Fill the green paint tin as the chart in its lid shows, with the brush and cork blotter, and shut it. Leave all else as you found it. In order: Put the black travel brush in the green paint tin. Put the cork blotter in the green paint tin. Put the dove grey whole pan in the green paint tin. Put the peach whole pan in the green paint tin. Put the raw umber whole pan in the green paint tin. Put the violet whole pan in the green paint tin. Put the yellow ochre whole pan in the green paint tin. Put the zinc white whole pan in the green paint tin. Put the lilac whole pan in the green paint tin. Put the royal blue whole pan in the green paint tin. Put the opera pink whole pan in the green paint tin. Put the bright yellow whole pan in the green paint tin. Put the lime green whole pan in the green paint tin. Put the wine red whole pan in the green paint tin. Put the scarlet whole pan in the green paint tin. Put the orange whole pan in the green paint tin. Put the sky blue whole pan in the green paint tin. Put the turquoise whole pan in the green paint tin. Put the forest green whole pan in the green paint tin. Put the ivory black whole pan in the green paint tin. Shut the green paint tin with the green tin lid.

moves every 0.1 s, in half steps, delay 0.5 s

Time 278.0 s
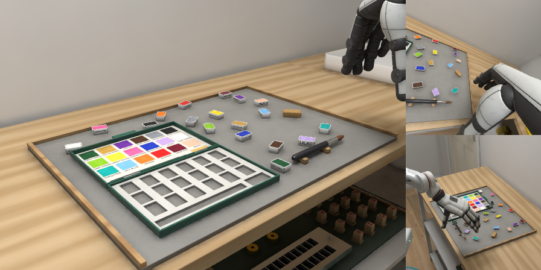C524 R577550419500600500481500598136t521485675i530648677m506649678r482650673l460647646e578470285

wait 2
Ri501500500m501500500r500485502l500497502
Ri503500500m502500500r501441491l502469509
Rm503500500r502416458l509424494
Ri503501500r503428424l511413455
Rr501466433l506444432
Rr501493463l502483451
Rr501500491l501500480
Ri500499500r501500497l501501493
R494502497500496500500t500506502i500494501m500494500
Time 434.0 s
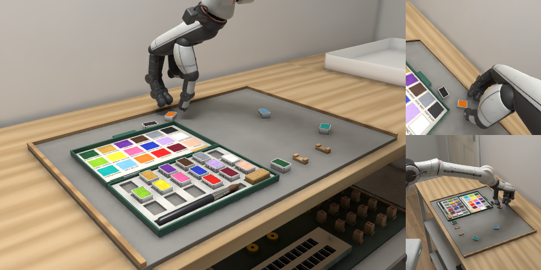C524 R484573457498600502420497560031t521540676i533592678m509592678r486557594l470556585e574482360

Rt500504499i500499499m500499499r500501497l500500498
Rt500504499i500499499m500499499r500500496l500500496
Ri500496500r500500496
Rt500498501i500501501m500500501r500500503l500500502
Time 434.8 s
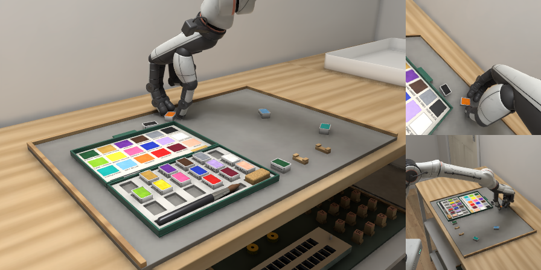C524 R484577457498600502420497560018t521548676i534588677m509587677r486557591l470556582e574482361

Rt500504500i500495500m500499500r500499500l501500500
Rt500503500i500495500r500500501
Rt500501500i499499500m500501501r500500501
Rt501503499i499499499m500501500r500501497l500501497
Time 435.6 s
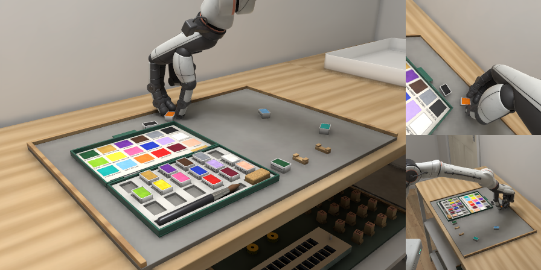C524 R484577457498600502420497560013t521549677i534586678m509582677r486557593l470556584e574482361

R503472494500498500500r500501496l500501497
R506468473502492498500t501504499
R508464449506484497500r500502498l500501498
R513468419508474495500
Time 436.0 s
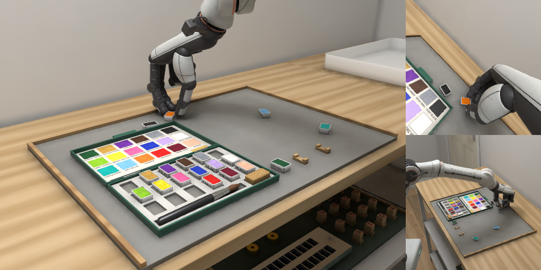C524 R484577457498600502420497560014t521550676i533587678m509584678r486557590l470556581e574482361

R517474396510468495500
R518482388512464495500
R518488384512462495500
R518492384512462497500
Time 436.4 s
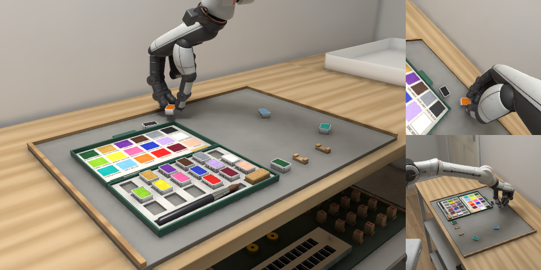C524 R484572455498600503419497558011t521551676i534586678m509581677r486558585l470557577e575481359

R520494384510462497500
R520496384510462497500
R520498382510462499500
R522502382510462501500
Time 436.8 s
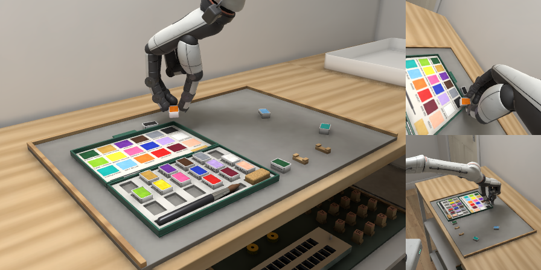C524 R486567438500600510409496542011t521551676i534586678m509581677r486559584l469558576e584474345

R522506384510462501500t502504499
R521510394510464501500
R518512408508468501500
R514514433504478502500
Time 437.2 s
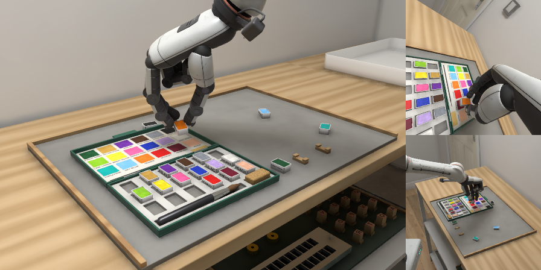C524 R490565414498598520401495515011t521551676i534586678m509581677r486559584l469558576e595470330

R508516459500486500500
R505510484498494500500
R502504496
hold
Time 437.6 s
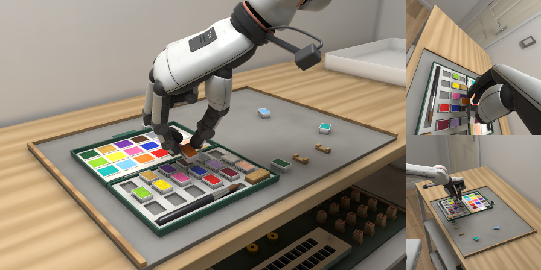C524 R493566387490595530402495483011t521551676i534586678m509581677r486559584l469558576e609470319

hold
hold
hold
hold
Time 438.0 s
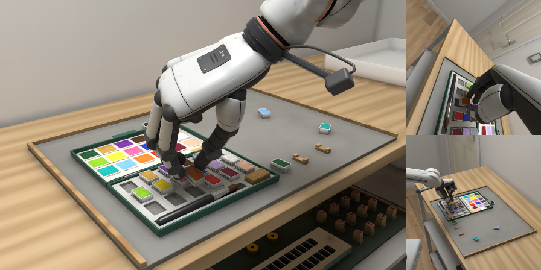C524 R495569377485594532404495472011t521551676i534586678m509581677r486559584l469558576e614471316

R502500502
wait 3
R504514502494506501500
R504526504490510503500
R502522502492508503500
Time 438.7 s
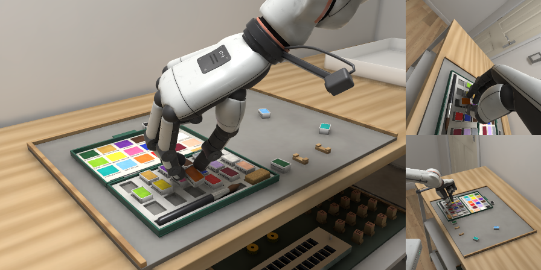C524 R495569377485594531404494472011t521551676i534586678m509581677r486559584l469558576e613470316

R502508498
R503500494
Rt502503499i499496499
R502500498t501501500i500499500
Rt500499500i500501500m500501500
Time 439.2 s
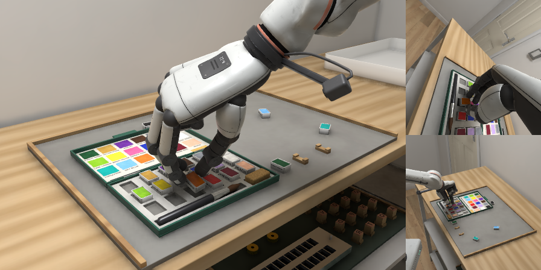C524 R495573377486595528403493476011t521551676i534586678m509581677r486559584l469558576e612470317

R502502498t500499500i500502500m500502500
Rt500498500i500502500m500503500
Rt500497500i500503500m500503500
hold
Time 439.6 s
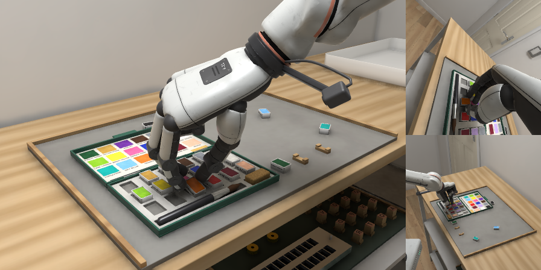C524 R495574376486595527403492477011t521551676i534586678m509581677r486559584l469558576e612470317

Rt501497500i500500499
Ri500499500
R502492500
R500486500
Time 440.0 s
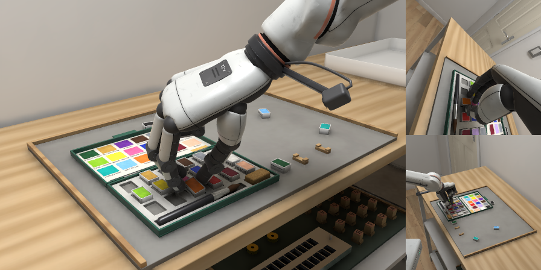C524 R495574376486595527403492477015t521549676i534588678m509583677r486559584l469558576e612470317

R500478500t500499500i500499500m500501500r500499502l500499502
R502474500m500502501r500499503
R502480500m500502501l500499502
Rm500502501r500500503l500500502
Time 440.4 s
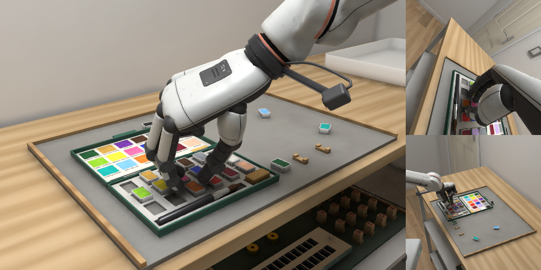C524 R495574376486595527403492477018t522547676i534589678m509585677r486559584l469558576e612470317

Ri499499500r499500503l500500502
Rl500500502
R502498504t500497500i500502500m500504500r500500503l500500502
R507492513498502500500t500495500i500505500m500505500r500500503l501500502
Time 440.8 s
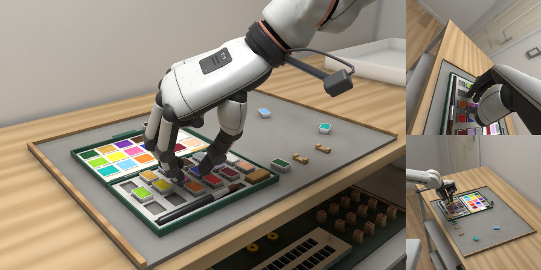C524 R495570376485595527403492477020t522546676i534588678m509586677r486558586l469557578e613471316

R514484527496504498500r500500503l501500502
R525480556494508499500r500500503l501500502
R535482583494512497500r500499502
R545488598492514495500l500499502
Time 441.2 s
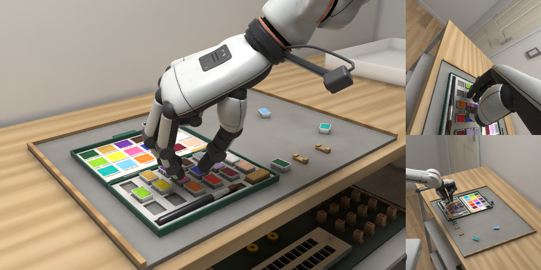C524 R495569376486595527403492477020t522546676i534588678m509587678r486558589l469557580e614471316

R548492608490516495500
R550496614490518497500
R550500614492518497500l501499501
R550500610492516495500
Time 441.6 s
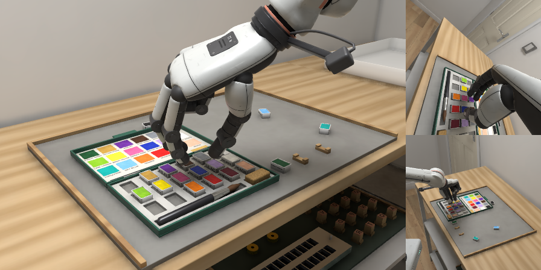C524 R499566385487596525402492482030t522541676i534592678m509592678r486558593l469557583e612470315

R550502610492516495500
R552504614492518497500
R550506612490518497500
R550508612490516497500
